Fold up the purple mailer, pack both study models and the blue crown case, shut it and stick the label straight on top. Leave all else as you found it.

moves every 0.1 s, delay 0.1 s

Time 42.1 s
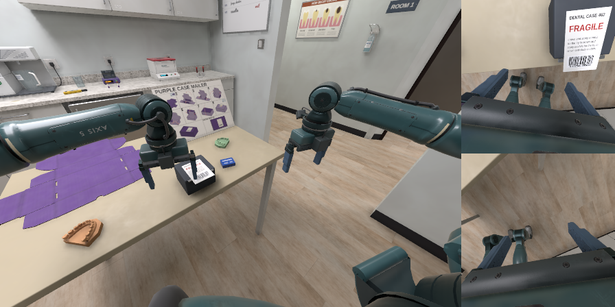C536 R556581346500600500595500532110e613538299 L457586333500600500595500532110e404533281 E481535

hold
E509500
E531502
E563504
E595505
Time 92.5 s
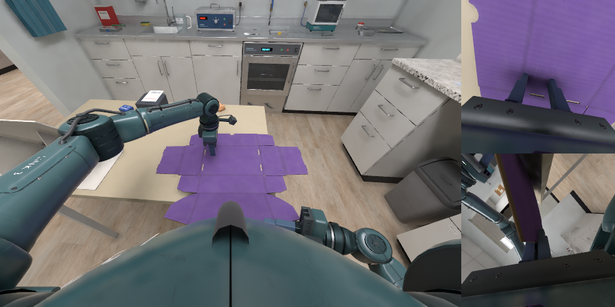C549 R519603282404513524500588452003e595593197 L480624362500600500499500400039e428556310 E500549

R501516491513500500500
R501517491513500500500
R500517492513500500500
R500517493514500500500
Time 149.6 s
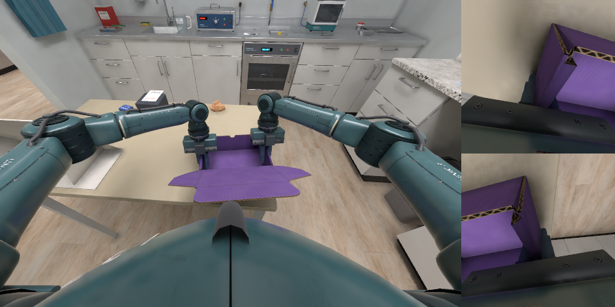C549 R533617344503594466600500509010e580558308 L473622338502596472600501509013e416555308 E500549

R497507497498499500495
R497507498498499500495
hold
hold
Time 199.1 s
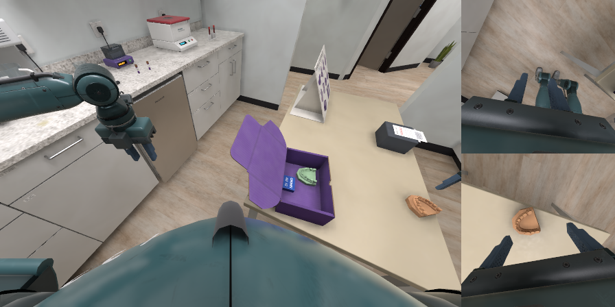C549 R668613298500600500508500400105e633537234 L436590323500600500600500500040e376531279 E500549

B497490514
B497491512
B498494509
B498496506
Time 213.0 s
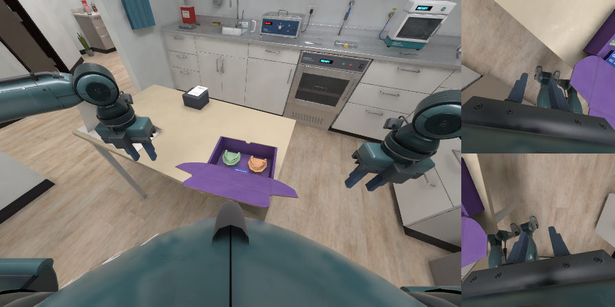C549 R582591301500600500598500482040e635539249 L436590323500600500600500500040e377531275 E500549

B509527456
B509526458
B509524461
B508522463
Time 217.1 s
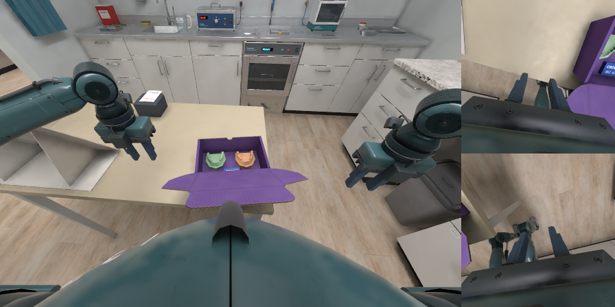C549 R582590301500600500598500482040e633539247 L436589323500600500600500500040e378547278 E500549

Le506524501
Le509526502
Le510526502
L500501500e511525502
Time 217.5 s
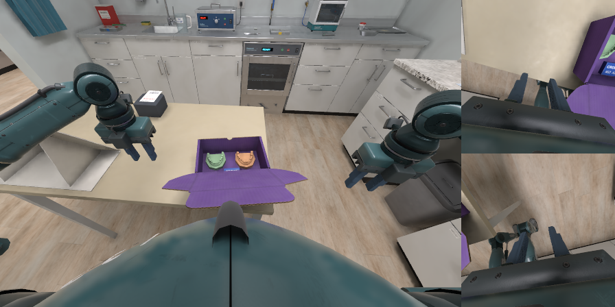C549 R582591301500600500598500482040e633539247 L436589323500600500600500500040e381558279 E500549

Le508518501
hold
hold
Re500506500 Le500500500
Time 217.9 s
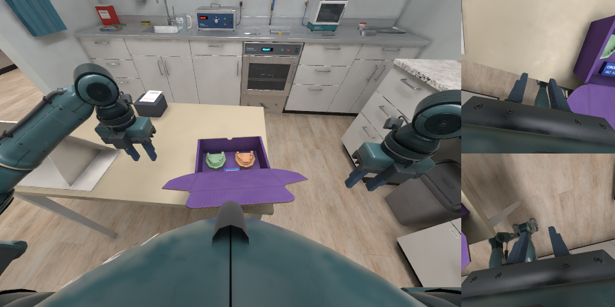C549 R582591301500600500598500482040e633539247 L436590323500600500600500500040e384565279 E500549

hold
R500501499e499506499
Re499506499
hold
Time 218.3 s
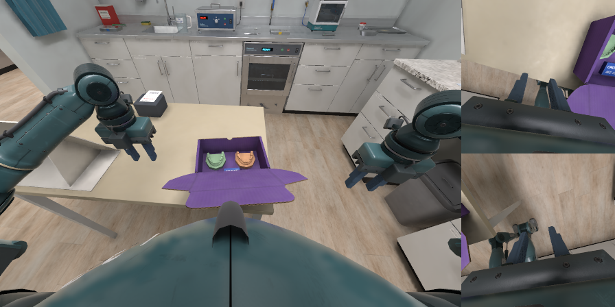C549 R582590301500600500598500482040e633541247 L436589323500600500600500500040e384565279 E500549

Re499506499
R500500500500500501500e499509500 Le501500500
Re499511499
hold
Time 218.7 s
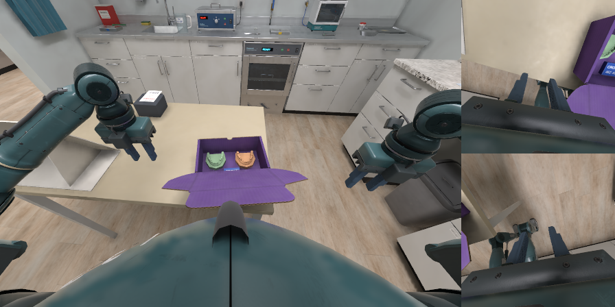C549 R582590301500600500598500483040e633544247 L436590323500600500600500500040e384566279 E500549

R500500500e498510502
Re498516501
Re497520501
R495501500497503507500 L505497497498497493500e494494495
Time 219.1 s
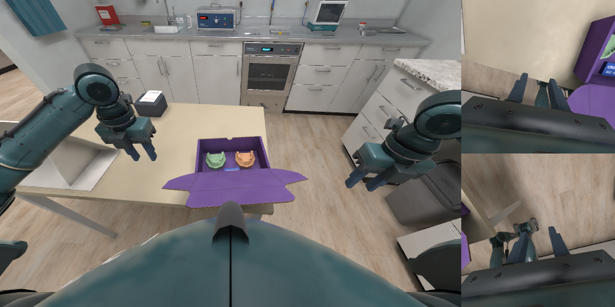C549 R582590301500600500598500483040e633549247 L436590323500600500600500500040e384566279 E500549

R486502501493508519500e500504495 L512492492493493480500e484485486
R481501502490511527500e501499491 L517486489491489471500e480485478
R479500503490512529500e501499490 L519484489490488469500e483493476
R479499504491512530500e500507489 L519483489490488469500e486500473
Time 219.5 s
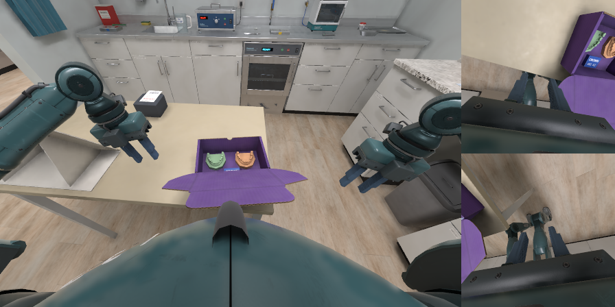C549 R577591301475596491594522472040e632552244 L441586320525596494596475510040e379562274 E500549

R480499504491512530500e497518488 L519483490490488468500e488507471
R480499504492512531500e494528487 L518483489490488468500e490508469
R480498505494511531500e490536485 L517483488491488469500
R481497506496511531500 L516483486491488469500
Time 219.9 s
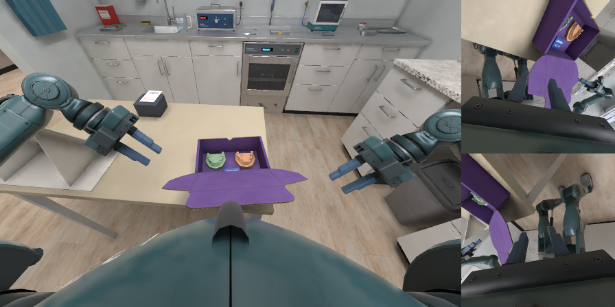C549 R568590303433573488568555452040e631559239 L450579315568572489571438533040e373563261 E500549

R483496506497512530500 L515484484491489470500
R485497506497511527500 L512487483492490474500
R488498505498508522500 L509493481493492480500
R490498504499507518500 L507498480495494484500
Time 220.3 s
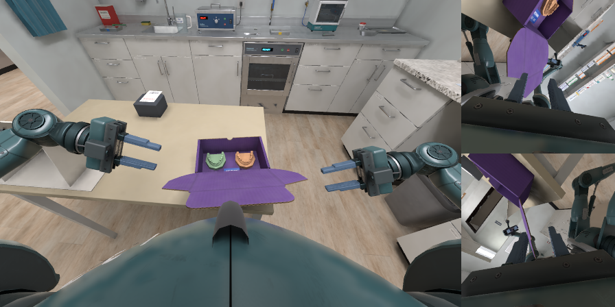C549 R560589305406535498529575440040e624576232 L456572308594535496532420551040e368561245 E500549

R491498503499506517500 L506499479496495486500
R494499502499504511500 L506502473496496488500e508524464
R498500501500502504500 L504507466496497490500e518542452
R500499500 L502510463497497491500e523535447
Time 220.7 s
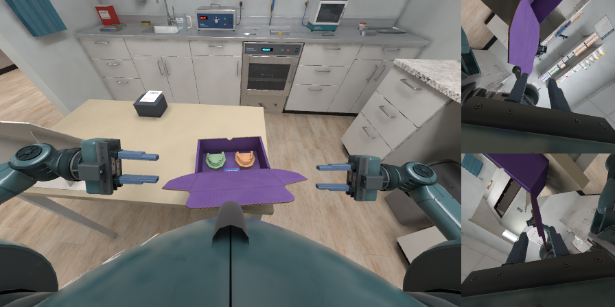C549 R556588307401511506505578437040e617586228 L460571298599513503509420559040e368562231 E500549

L504511460497497491500e525522444
L504508468497498493500e519510457
L502504485499499497500
hold
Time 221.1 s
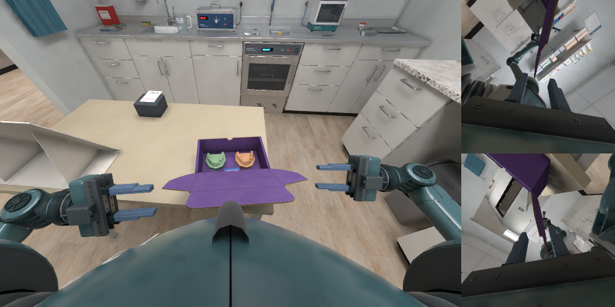C549 R556588307401511507504578438040e617586228 L461575283600501508496422562040e378573209 E500549

L500500500
hold
L508500500499500500497
L522500501
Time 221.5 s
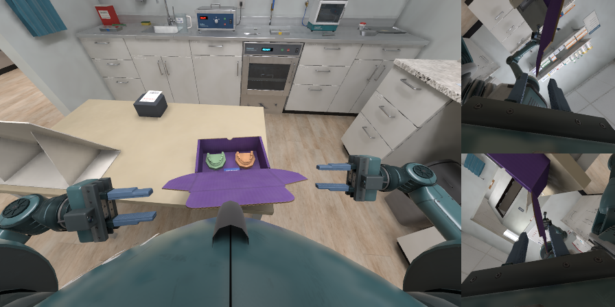C549 R556587307401511507505578438040e617586228 L461575282600500508495422562040e379573207 E500549

L532499502500500500497
L534498502
L534498502500500500496
L534499502
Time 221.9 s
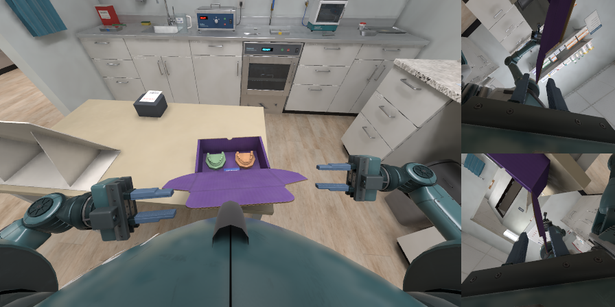C549 R556587307401511507505578438040e617586228 L473575282600500507495422563034e377575215 E500549

L526499501500500500470
L512499500
hold
hold
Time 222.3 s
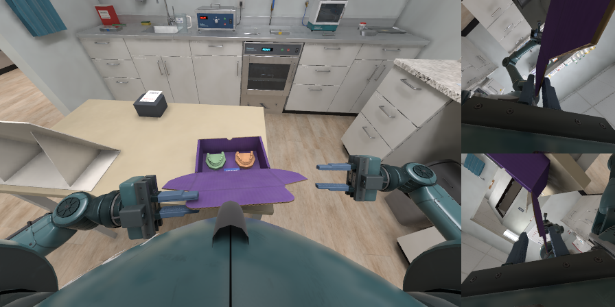C549 R556587307401511507505578438040e617586228 L484574282600500507495422563012e377579224 E500549

hold
hold
L500499502495500500500
L500497505484500499500
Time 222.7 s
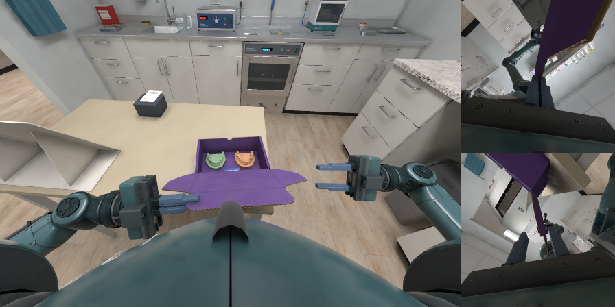C549 R556587307401511507505578438040e617586228 L484574282600500507496422563002e377579225 E500549

L500495507476499498500
L499495508474499497500
L499496508474500497500
L499497508474500497500
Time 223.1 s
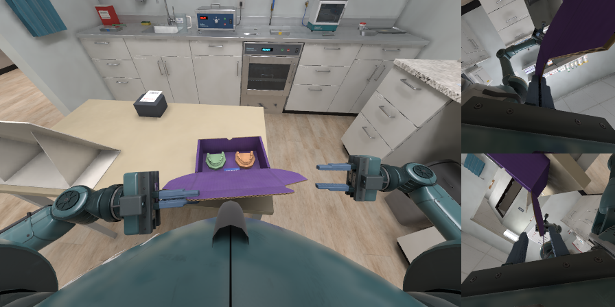C549 R556588307401511507505578438040e617586228 L484572285600500507494444583002e374575230 E500549

L499498509473499497500
L499498509473499497500
L499499510473500497500
L500500509473500497500
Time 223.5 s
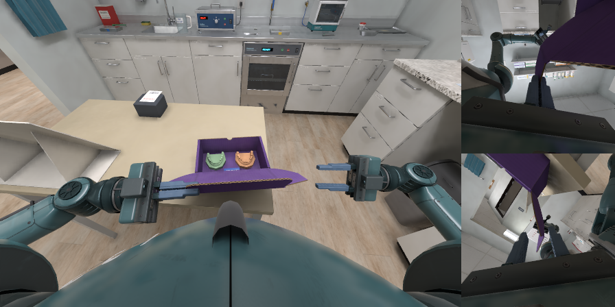C549 R556587307401511507505578438040e617586228 L483571288600501507493479598002e372571235 E500549

L500500509474499497500
L499501509474499497500e501501506
L499502509474499497500e501502505
L499503508474499497500e502503504
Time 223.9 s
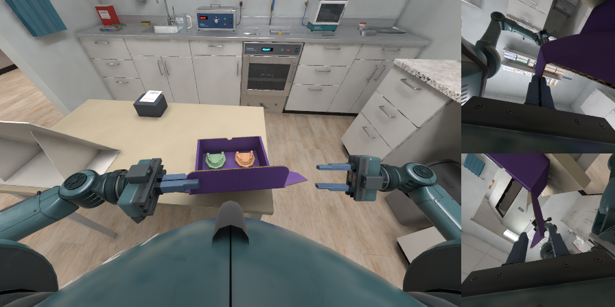C549 R556587307401511507505578438040e617586228 L483571292600501507493519598002e371570240 E500549

L499504508473500497500e503505504
L500504508474500497500e502504505
L500505507474499497500e501502504
L499505506474499497500e502504502
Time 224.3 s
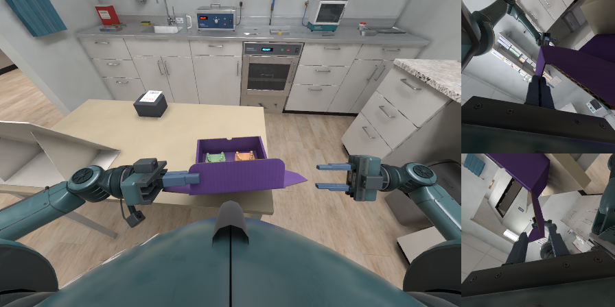C549 R556587307401511507505578438040e617586228 L483573296600501507494555583002e372571243 E500549

L499506506474500497500e502504503
L500507506474500497500e501501504
L500504503486499499500e500499502
L500498498507499501500
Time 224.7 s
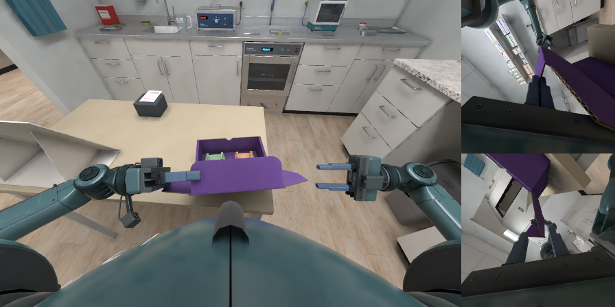C549 R556587307401511507505578438040e617586228 L483575299600500507496583556002e372572244 E500549

L500494495521500501500
L500493494525500502500
L501494494526500502500
L501495493526500502500
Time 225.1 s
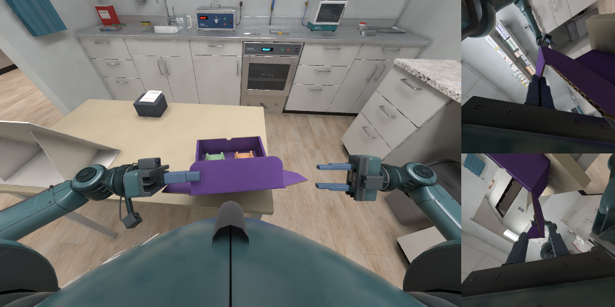C549 R556587307401511507505578438040e617586228 L483573297600501507494568573002e372572243 E500549

L500496493525500502500
L500497492525500502500
L500497492526500502500
L501498492525500501500
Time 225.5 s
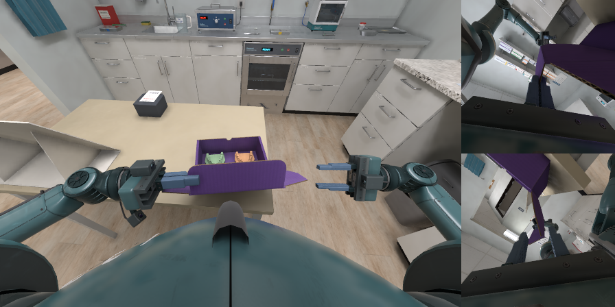C549 R556587307401511507505578438040e617586228 L483571294600501507493534594002e373574239 E500549

L501499494519500501528
L500499498509500500500
hold
hold
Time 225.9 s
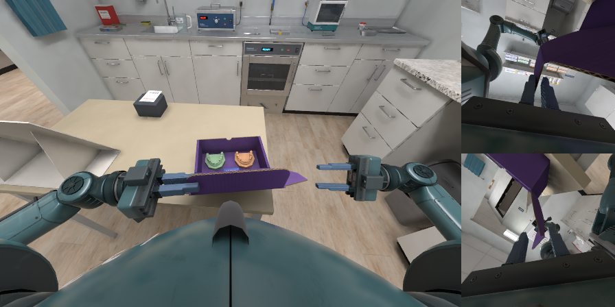C549 R556587307401511507505578438040e617586228 L483571291600501507493506600017e374576235 E500549

hold
hold
L490501498503500500505
L470502496508500501500
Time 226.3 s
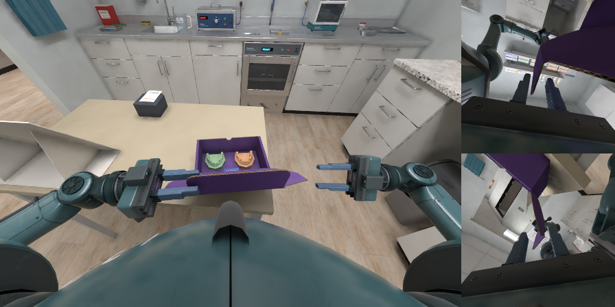C549 R556587307401511507505578438040e617586228 L483571291600500507493507600030e374576235 E500549

L460505497514499503500
L465512502521498505500
L472518507526498507500
L476520509528498508500
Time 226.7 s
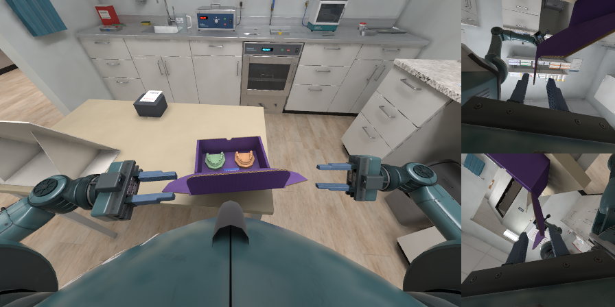C549 R556587307401511507505578438040e617586228 L469573291600502509491485599035e374573223 E500549

L476521509528497508500
L476521509527497507500
L477520510527498507500e512513490
L477520510527498508500
